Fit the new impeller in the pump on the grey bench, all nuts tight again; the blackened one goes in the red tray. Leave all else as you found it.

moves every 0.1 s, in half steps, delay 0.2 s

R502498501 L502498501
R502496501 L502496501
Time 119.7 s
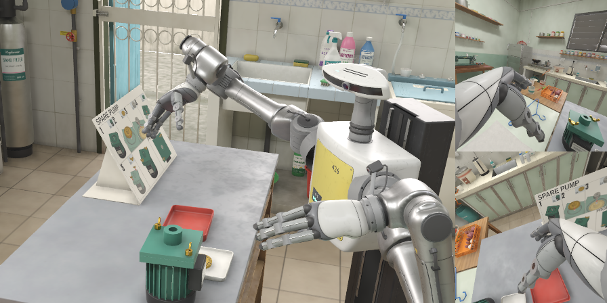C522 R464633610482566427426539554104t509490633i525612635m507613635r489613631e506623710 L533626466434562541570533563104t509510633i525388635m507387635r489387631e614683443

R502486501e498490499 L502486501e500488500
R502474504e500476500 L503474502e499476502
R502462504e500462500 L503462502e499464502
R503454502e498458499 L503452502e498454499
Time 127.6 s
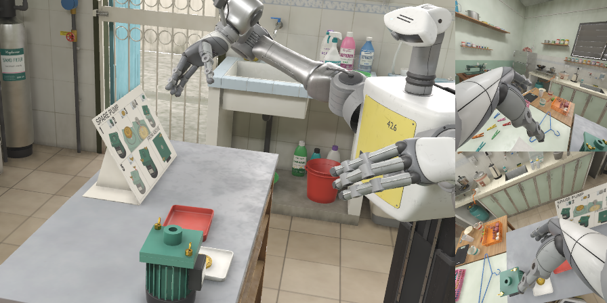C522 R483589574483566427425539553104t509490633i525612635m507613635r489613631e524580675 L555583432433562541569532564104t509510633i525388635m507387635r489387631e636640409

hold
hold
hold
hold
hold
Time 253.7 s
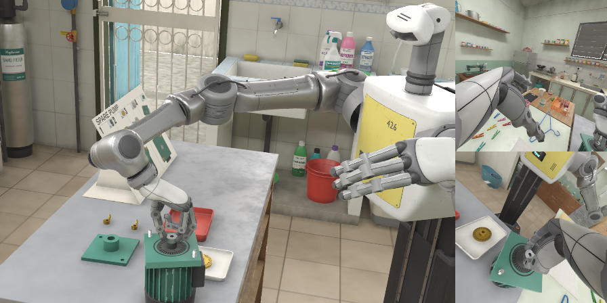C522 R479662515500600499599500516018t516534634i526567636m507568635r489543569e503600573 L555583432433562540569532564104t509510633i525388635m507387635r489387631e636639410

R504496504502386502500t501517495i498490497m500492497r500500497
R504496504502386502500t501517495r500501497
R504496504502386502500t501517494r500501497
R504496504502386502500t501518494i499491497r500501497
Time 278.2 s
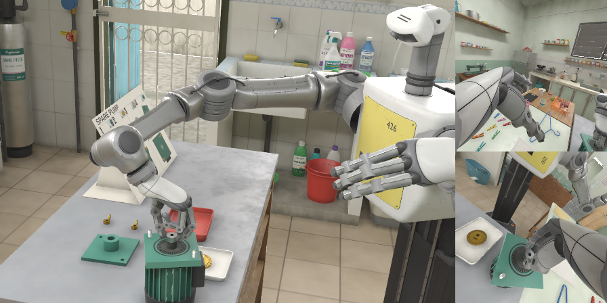C522 R479661516500600500600500491022t515531634i526568635m507570635r489543571e500599583 L555583431433562541569532564104t509510633i525388635m507387635r489387631e636639409

R504498500500396502500t501513497i499497498m500494498r500501498
R504496500502390502500t502518495i499493497m499491497r500500497
R504494502502390500500t501517495i499492497r500500497
R504494504502390500500t501516495r500500497
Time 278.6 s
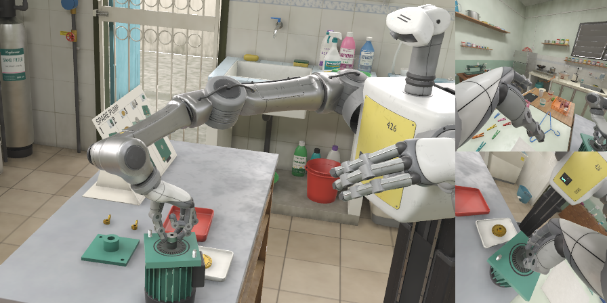C522 R479661515500600499582500557018t516534634i526567635m507569635r489544569e507598566 L555583431433562541569532564104t509510633i525388635m507387635r489387631e636639409

R506494506502390502500t501516495r500500497
R504494506502390502500t501516495r500500497
R504494506500390502500t501517495r500501497
R504494506500390502500t501517495i499494498r500501497
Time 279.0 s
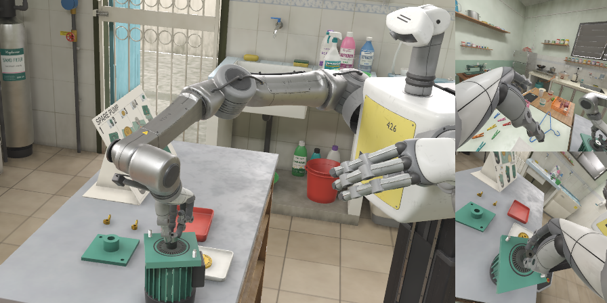C522 R479661515500600500517500599017t516534634i526566635m506568635r489544565e509586564 L555583431433562541569532564104t509510633i525388635m507387635r489387631e636639409

R504494506500390500500t501517495r500501497
R502494506502390500500t501517495r500501498e500436536
R502494506500390502500t501517495r500501498
R502494508500390502500t501518495r500501499
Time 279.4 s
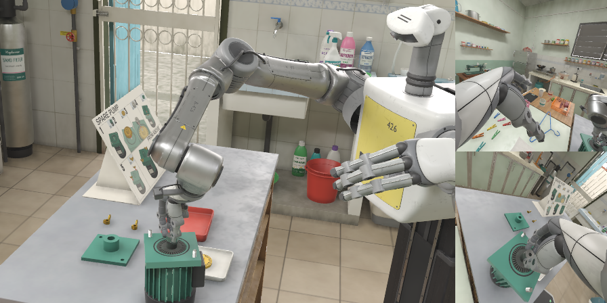C522 R479661515501600500441500581017t516534634i526566635m506567635r489545561e509572571 L555583431433562541569532564104t509510633i525388635m507387635r489387631e636639409

R502494508500392500500t501518495r500501499
R500494508500392500500t501518494
R500494508498390500500t500517494e484478588
R500494508498390500500t500517494
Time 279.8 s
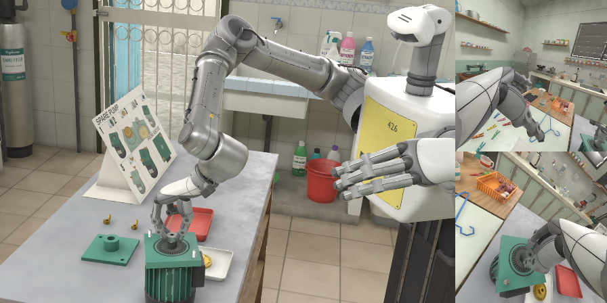C522 R480661515500600501401500514017t516534634i526566635m506567635r489546560e506563585 L555583431433562541569532564104t509510633i525388635m507387635r489387631e636639409

R500494508498392500500t500517494
R498494506498398500500t500517494
R498490506498432500500t500516495
R498488506496470500500t500516495
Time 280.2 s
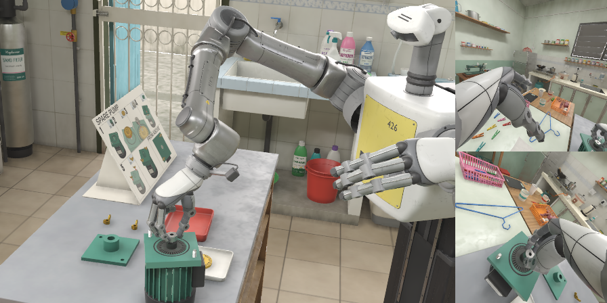C522 R480660515500600502419501441017t516535634i526567635m506568635r489546560e503563604 L555583431433562541569533564104t509510633i525388635m507387635r489387631e636639409

R502484502496486498500t500516495i498493498
R504478500498486498500t500516495
R502468502500480500500t500516495m501493497
R502464504498478500500t499516495
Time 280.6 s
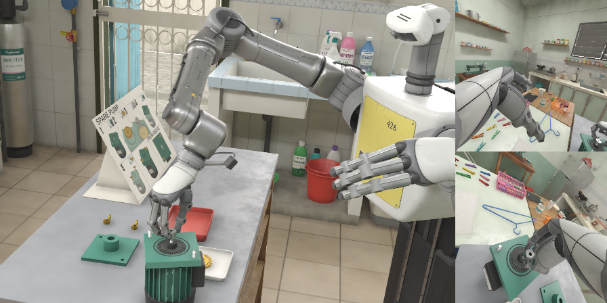C522 R480657515500600501431501427017t516535634i526567635m506568635r489546560e502564610 L555583431433562541569532564104t509510633i525388635m507387635r489387631e636640410

R500474504498486500500t499516495
Rt499516495
Rt499516495
Rt499516495
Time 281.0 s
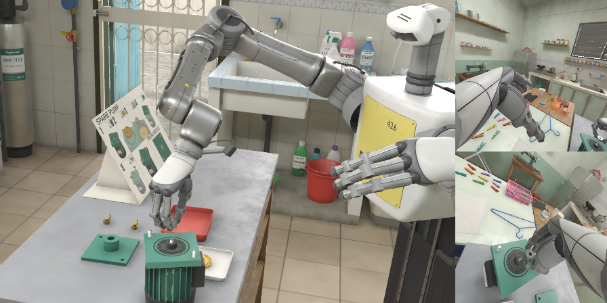C522 R479653516500600500439500421017t516535634i525567635m507569635r489546560e503563614 L555583432433562540569533564104t509510633i525388635m507387635r489387631e636640409

Rt499516495
R504498504t499516495
R488498510496502504500t499516495e502496500
R462498518492506514500t499516495e504492506
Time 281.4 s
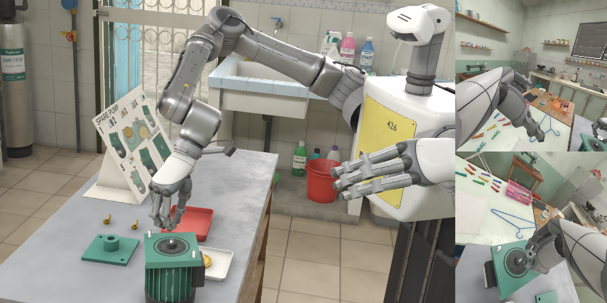C522 R479653515500600500439500421017t516535634i525567635m507569635r489546560e502564614 L555583431433562541569532564104t509510633i525388635m507387635r489387631e636640409

R436500530486514524500t499516495e502498516
R418506540478522534500t499516495i499493498e494522532
R408516542472528536500t499516495
R406530538472530532500t499516495
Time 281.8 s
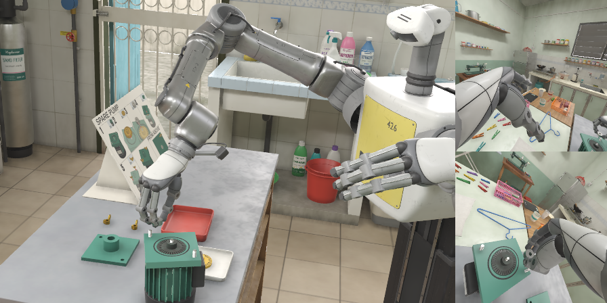C522 R467653520484598491433483428017t516535634i526567635m507569635r489546560e503564618 L555583431433562541569532564104t509510633i525388635m507387635r489387631e636639409

R412550534478532520500t499516495
R422568528484532508500t498516495
R430582524490532496500t498516495
R436588522494532488500t498516495
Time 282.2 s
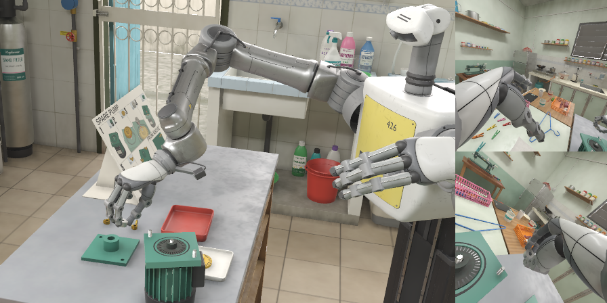C522 R447663526468593481423463448017t516535634i526567635m507569635r489546560e498582624 L555583432433562540569533564104t509510633i525388635m507387635r489387631e636640409

R438592522502532478500t498516495
R438594522512532464500t498516495m499492497
R440586518516528460500t498516495
R446574512516522466500t498516495
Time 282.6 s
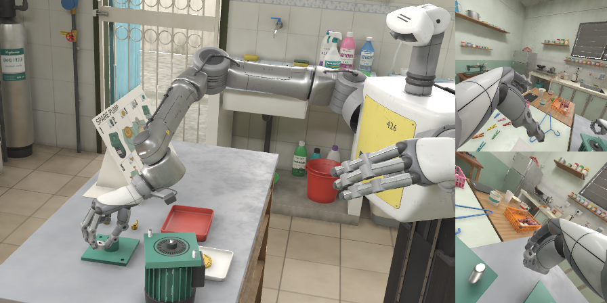C522 R434683531481598490408479467017t516535634i526567635m507569635r489546560e496594614 L555583431433562540569533564104t509510633i525388635m507387635r489387631e636640409

R462564510512514476500t498515495
R480552508506508486500t498515495
R494540508t498515495
R500528506t498515495
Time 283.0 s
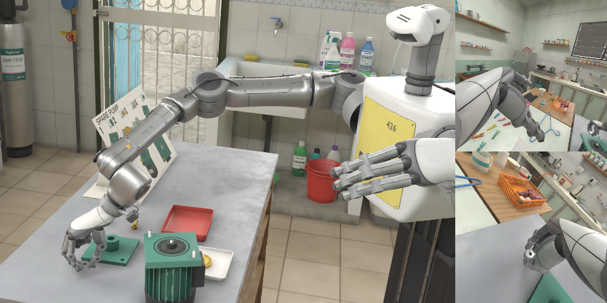C522 R426696533500600500403500476017t516535634i526567635m506569635r489546560e496604604 L554583431433562540569532564104t509510633i525388635m507387635r489387631e636639409

R502516502t498515495
R502506502t498515495
Rt498516495
Rt498515495
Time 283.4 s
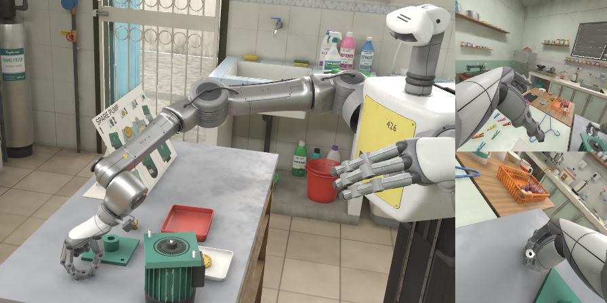C522 R426702533500600500403500477017t516535634i526567635m506569635r489546560e497610601 L555583431433562541569533564104t509510633i525388635m507387635r489387631e636640409

Rt497515495
R502500502500498500500t499508498i499497499m500496498
R502500502500496500500t500501500i500500501m500499500
R502498502t500499500i500501500m500501500
R504496504500498500500
R502488504t500500499i500502500m500501500
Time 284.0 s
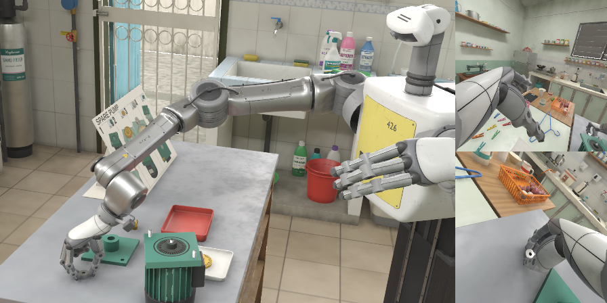C522 R426702533500600500403500475019t516533634i526568636m506570635r489546560e497610602 L555583431433562541569532564104t509510633i525388635m507387635r489387631e636640409

R502470502t500499500m500501500
R510448500498500506500t499495500i500505500m500505500r500500501
R520426498494498514500t499492500i500507500m500507500r500498505
R530410498488496524500t499493500m500505500r500497507
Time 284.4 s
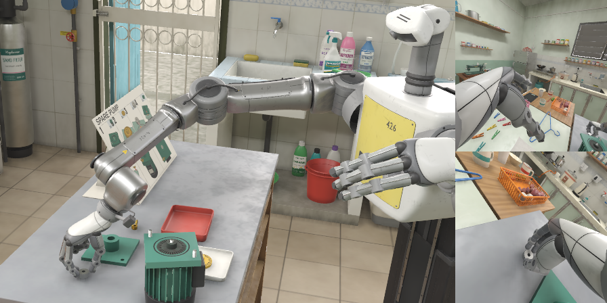C522 R426696533499600499403499475024t515531634i526571635m506572635r489546560e496605604 L554583431433562541569532564104t509510633i525388635m507387635r489387631e636640409

R540404498484494532500r500498507
R546400494482494536500i500501500r500499506
R548400492482492536500
R550402488488492526500
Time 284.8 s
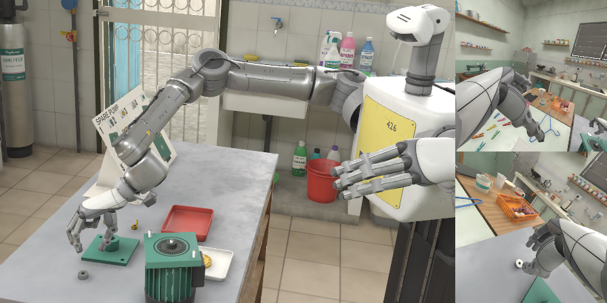C522 R432677532477597488407475473036t514525634i526577635m506577635r489543569e497587613 L555583431433562541569532564104t509510633i525388635m507387635r489387631e636640409

R554406486496492512500r500500501
R566416480502492504500
R582436474504492502500
R592456470508492492500
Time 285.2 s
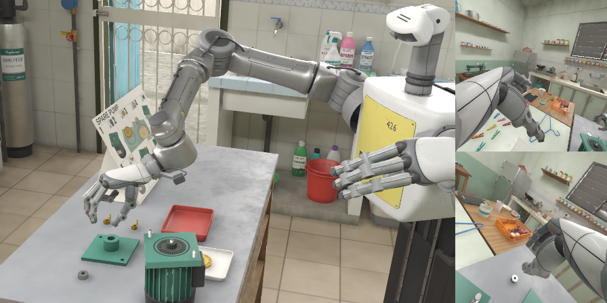C522 R443657528466592481413462469036t514524634i526577635m506577635r489543571e499576620 L555583432433562541569532564104t509510633i525388635m507387635r489387631e636640409

R596474468514492478500
R598488466520492466500
R598494464524492460500
R588496466522494462500
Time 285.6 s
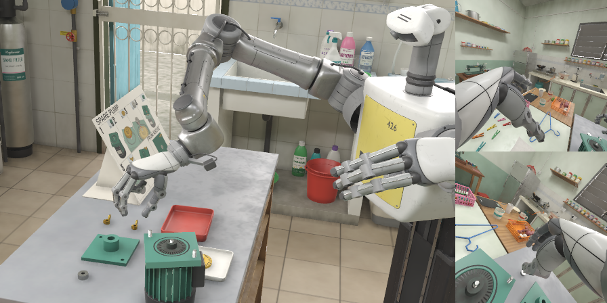C522 R463651522478597488411475461036t514524634i526577635m506577635r489543571e501567615 L555583431433562541569532564104t509510633i525388635m507387635r489387631e636640409

R574496472516496470500
R552498484508496482500
R526498494504498492500
hold
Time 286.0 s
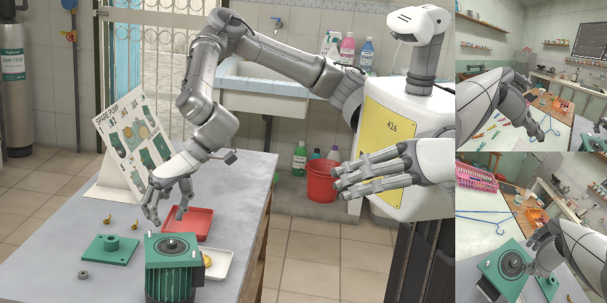C522 R479651516498600500410498457036t514524634i526577635m506577635r489543571e503563607 L555583431433562541569532564104t509510633i525388635m507387635r489387631e636639409

R502500502500500498500
hold
R500510502
R498532500
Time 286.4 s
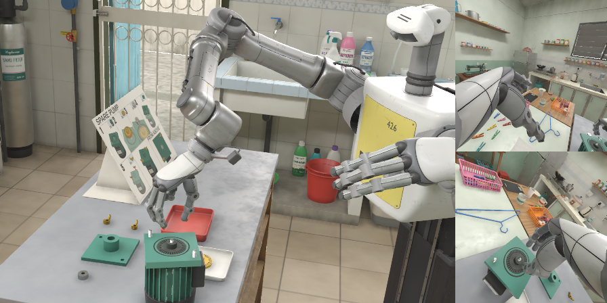C522 R480651516500600500410500457036t514524634i526577635m506577635r489543571e503564607 L555583431433562541569532564104t509510633i525388635m507387635r489387631e636639409

R498548500
R500552500
R502546502
R502534502
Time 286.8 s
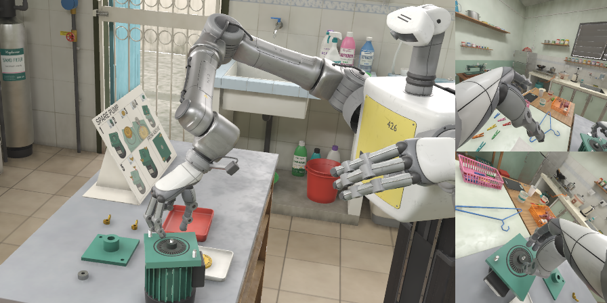C522 R480660515500600500410500457036t514524634i526577635m506577635r489543571e501569604 L555583431433562541569532564104t509510633i525388635m507387635r489387631e636639409

R502520502
R502508502
hold
hold
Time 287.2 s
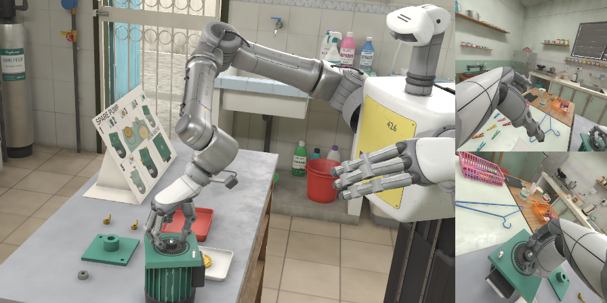C522 R480665515500600500410500457036t514524634i526577635m506577635r489543571e500572603 L555583431433562541569532564104t509510633i525388635m507387635r489387631e636639409

hold
hold
R500500502
Ri499501500
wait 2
Rt500502500i500497500m501497500
R502498504t501504500i501496500m501495500
Ri501495500m500495500
Rt500503500i500495500m500495500
Rt500503500i500495500m500495500
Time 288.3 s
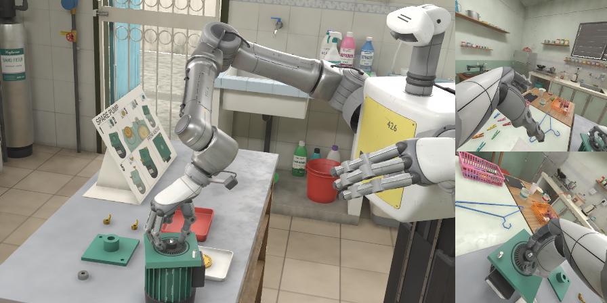C522 R479665515500600500410500457030t515527634i526574635m507573635r489543571e500572603 L555583431433562541569532564104t509510633i525388635m507387635r489387631e636639409

Ri500495500m500495500
Rt500503500i500495500m500495500
Rt500503500i500495500m500495500
Rt501503501i500495500m500499500
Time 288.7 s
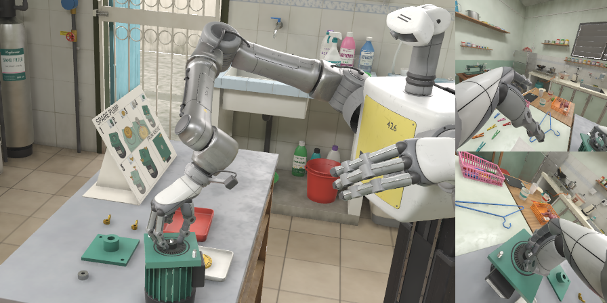C522 R479665515500600500410500457021t515530634i526568635m507567635r489543571e500572603 L555583431433562541569532564104t509510633i525388635m507387635r489387631e636639409

Rt500502499i499499499m500498499
Rt501509498i499497499m500495498r500500498
Rt501515496i499494498m499492497r500500497
R502494502t501511497i499494498m499494497r500500497
R502486502t501512497i499493498m499493497r500500497
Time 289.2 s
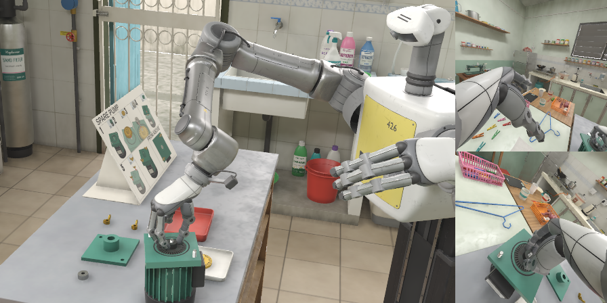C522 R479665515500600500410500457017t515532634i526565635m507565635r489543570e500572603 L555583431433562541569532564104t509510633i525388635m507387635r489387631e636639409

R502476502t501512497r500500497
R502466502t501514496i499492498m500492497r500500497
R502458502t501514496r500501497
R502454504t501516495i498492497r500501497
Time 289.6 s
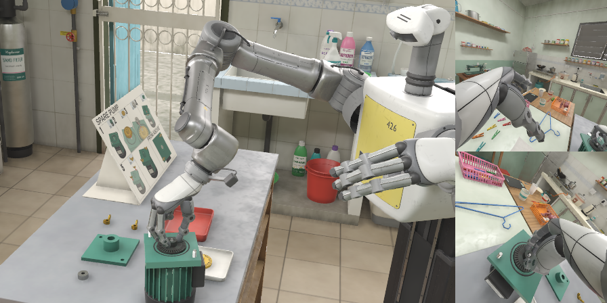C522 R479663515500600500410500457016t516532634i526565635m506565635r489543566e500571604 L555583431433562541569532564104t509510633i525388635m507387635r489387631e636639409

R502464504t501517495i498492497m500492497r500501497
R500480502t501517495
Rt501517495r500501498
Rt501517495
